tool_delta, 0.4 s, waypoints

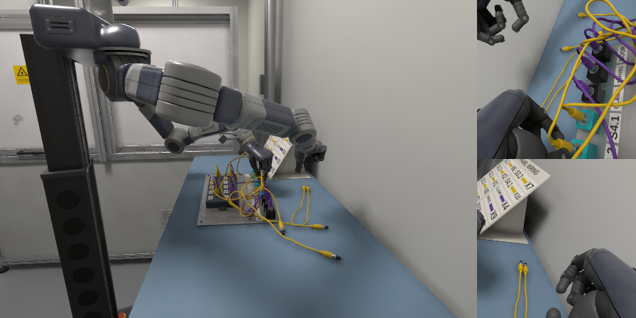R 200 245 790, 3 93 37, 57 -31 76, 10, tips 18 29 107, 18 65 108, 6 43 74, -10 40 66, -22 39 59. L 83 329 936, 14 99 3, -70 7 71, 0, tips 14 -36 124, 16 -58 125, 7 -45 63, -10 -43 56, -22 -42 51. Base. Camera 405, 0 26 96, 100 1 0

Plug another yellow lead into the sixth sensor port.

R500501500500500500501t500500500i500500500m500500500r500500500l501500500 L500500504500500500499t504476490i504524490m500500500r500500500l500500500 B500500500
